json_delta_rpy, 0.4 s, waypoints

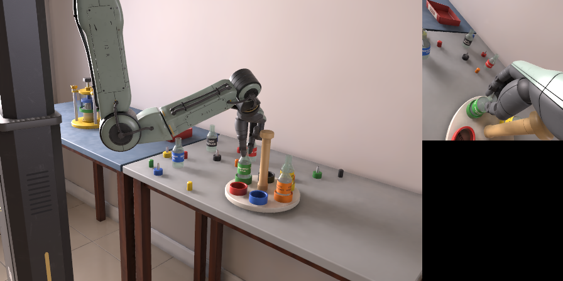R 508 -40 132, 3 1 -100, 82 58 3, 12, tips 19 40 148, 31 70 150, 8 72 150, -14 52 68. Base. Camera -277 -937 561, 56 77 -32, 82 -58 4

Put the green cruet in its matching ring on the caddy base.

{"arm": {"position": {"x": 0.2, "y": -0.8, "z": -8.3}, "rotation": {"roll": -0.1, "pitch": -0.2, "yaw": -0.1}, "grip": 0.13, "thumb": {"thumb_x": -0.3, "thumb_y": -1.8, "thumb_z": -0.7}, "index": {"index_x": 0.0, "index_y": 0.8, "index_z": -0.1}, "middle": {"middle_x": 0.2, "middle_y": 2.4, "middle_z": 0.3}, "ring": {"ring_x": 0.0, "ring_y": 0.1, "ring_z": 0.0}}}
